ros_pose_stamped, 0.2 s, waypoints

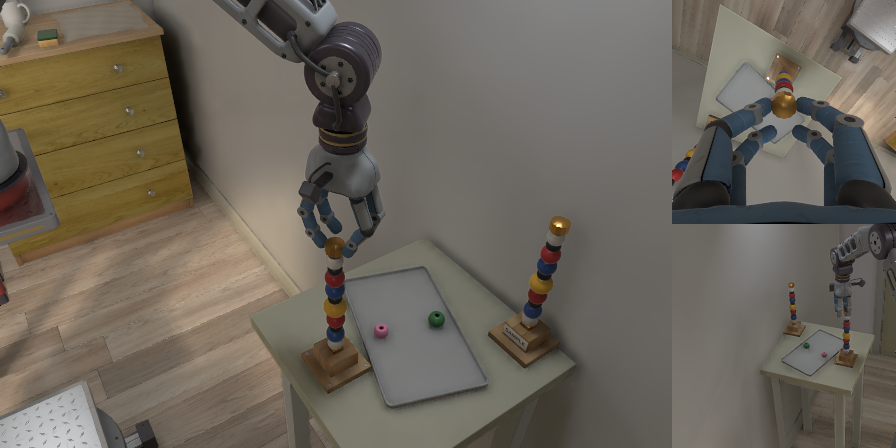R 620 -462 270, -1 1 -100, -48 88 1, 24, tips 19 -19 147, 18 20 147, -18 17 147, -18 -17 147. Camera 297 -957 761, 42 66 -62, 84 -54 0
pose: {position: {x: 0.6202, y: -0.4619, z: 0.2700}, orientation: {x: 0.249, y: -0.969, z: -0.004, w: 0.002}}
gripper: {position: 0.0237}
thumb: {thumb_x: 0.0186, thumb_y: -0.0193, thumb_z: 0.1472}
index: {index_x: 0.0184, index_y: 0.0204, index_z: 0.1471}
middle: {middle_x: -0.0184, middle_y: 0.0173, middle_z: 0.1465}
ring: {ring_x: -0.0184, ring_y: -0.0170, ring_z: 0.1468}

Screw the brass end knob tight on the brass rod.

pose: {position: {x: 0.6202, y: -0.4619, z: 0.2696}, orientation: {x: 0.241, y: -0.971, z: -0.004, w: 0.003}}
gripper: {position: 0.0058}
thumb: {thumb_x: 0.0186, thumb_y: 0.0062, thumb_z: 0.1335}
index: {index_x: 0.0184, index_y: -0.0167, index_z: 0.1259}
middle: {middle_x: -0.0184, middle_y: -0.0166, middle_z: 0.1270}
ring: {ring_x: -0.0184, ring_y: 0.0176, ring_z: 0.1263}
